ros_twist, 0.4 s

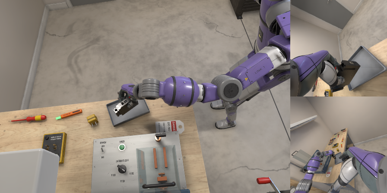R 369 -83 408, -11 88 -46, 98 2 -19, 96, tips 15 -12 123, 21 106 124, 4 106 125, -13 107 122. L 727 281 134, 46 26 -85, -44 90 4, 18, tips 16 -27 125, 21 -62 126, 5 -60 125, -12 -58 121. Camera 577 710 978, 7 -47 -88, -99 7 -11

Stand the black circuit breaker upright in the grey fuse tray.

right_twist: {linear: {x: 0.000, y: 0.000, z: 0.000}, angular: {x: 0.00, y: 0.00, z: 0.00}}
right_gripper: {position: 0.096}
right_thumb: {thumb_x: 0.000, thumb_y: 0.000, thumb_z: 0.000}
right_index: {index_x: 0.000, index_y: 0.000, index_z: 0.000}
right_middle: {middle_x: 0.000, middle_y: 0.000, middle_z: 0.000}
right_ring: {ring_x: 0.000, ring_y: 0.000, ring_z: 0.000}
left_twist: {linear: {x: 0.017, y: -0.063, z: -0.067}, angular: {x: 0.00, y: 0.01, z: -0.12}}
left_gripper: {position: 0.004}
left_thumb: {thumb_x: 0.000, thumb_y: 0.000, thumb_z: 0.000}
left_index: {index_x: 0.000, index_y: 0.000, index_z: 0.000}
left_middle: {middle_x: 0.000, middle_y: 0.000, middle_z: 0.000}
left_ring: {ring_x: 0.000, ring_y: 0.000, ring_z: 0.000}
